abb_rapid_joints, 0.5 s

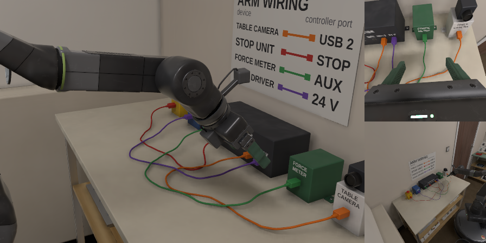R joints 36 8 91 -2 39 4, 424 -358 149, 52 -42 -75, -63 -78 0, 90. Torso joints 185. Base. Camera -271 -520 473, 86 38 -35, 41 -91 0
MoveAbsJ [36.5,7.7,91.2,-2.4,39.5,3.6], vmax, fine, tool0;
g_MoveTo 90.0;
Set_torso [185.1];
Set_base [0.0,0.0,0.0];

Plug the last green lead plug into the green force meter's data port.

Stop;
